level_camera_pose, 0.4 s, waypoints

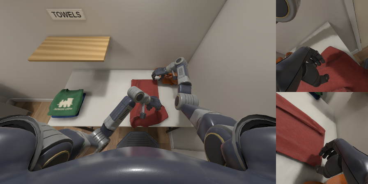R 165 649 502, -9 99 6, -98 -10 16, 28, tips 15 25 124, 21 69 125, 4 68 125, -13 69 122, -27 71 109. L 103 613 215, 0 100 0, -100 0 -7, 34, tips 15 -22 124, 21 -71 125, 4 -71 125, -12 -72 122, -27 -73 109. Base. Head 0 60. Camera 695, 0 87 50, 100 0 0
R541662375491599506402490516028t500500500i500500500m500500500r500500500l500500500 L526653304500600500400500493034t500500500i500500500m500500500r500500500l500500500 B500500500 E500500

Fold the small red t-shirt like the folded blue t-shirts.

R541665372489599502402489516028i500501500m500501500 E500499
